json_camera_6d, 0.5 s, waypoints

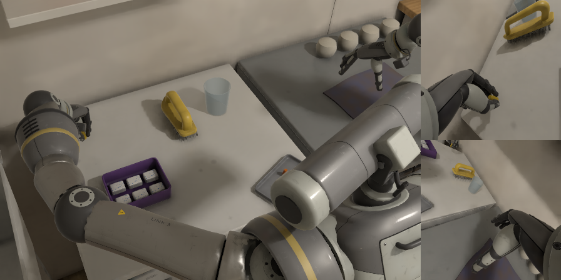R 368 -150 1127, -1 68 73, -77 -47 43, 81, tips 13 -10 103, 18 89 104, 3 90 105, -11 90 102, -24 88 86. L -319 -14 1158, -1 68 73, -25 71 -66, 6, tips 12 -29 104, 20 -46 106, 5 -49 106, -8 -35 50, -18 -34 45. Camera 897, 1 -68 -73
{"right": {"position": [0.368, -0.150, 1.127], "rotation": [-0.636, 0.562, -0.529, -0.771, -0.470, 0.430], "gripper": 0.081, "thumb": [0.013, -0.010, 0.103], "index": [0.018, 0.089, 0.104], "middle": [0.003, 0.090, 0.105], "ring": [-0.011, 0.090, 0.102], "little": [-0.024, 0.088, 0.086]}, "left": {"position": [-0.319, -0.014, 1.158], "rotation": [0.969, 0.185, -0.165, -0.248, 0.708, -0.662], "gripper": 0.006, "thumb": [0.012, -0.029, 0.104], "index": [0.020, -0.046, 0.106], "middle": [0.005, -0.049, 0.106], "ring": [-0.008, -0.035, 0.050], "little": [-0.018, -0.034, 0.045]}}

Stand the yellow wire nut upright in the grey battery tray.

{"right": {"position": [0.368, -0.150, 1.126], "rotation": [-0.638, 0.562, -0.526, -0.770, -0.471, 0.431], "gripper": 0.081, "thumb": [0.013, -0.010, 0.103], "index": [0.018, 0.089, 0.104], "middle": [0.003, 0.090, 0.105], "ring": [-0.011, 0.090, 0.102], "little": [-0.024, 0.088, 0.086]}, "left": {"position": [-0.270, -0.014, 1.142], "rotation": [0.967, 0.190, -0.167, -0.253, 0.709, -0.658], "gripper": 0.000, "thumb": [0.013, -0.036, 0.102], "index": [0.019, -0.043, 0.104], "middle": [0.005, -0.045, 0.104], "ring": [-0.008, -0.035, 0.049], "little": [-0.018, -0.034, 0.044]}}
